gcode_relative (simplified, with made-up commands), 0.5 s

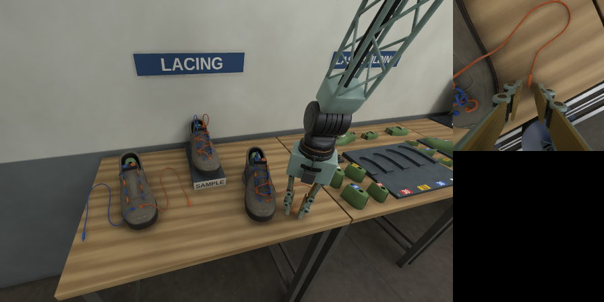R 684 -199 33, 0 0 -100, -63 -78 0, 28. Camera 305 176 585, 79 -25 -56, -28 -96 3

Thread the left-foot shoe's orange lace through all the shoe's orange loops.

G91 G1 X27.6 Y-23.4 Z3.4 A0.0 B0.0 C0.0 S34.0
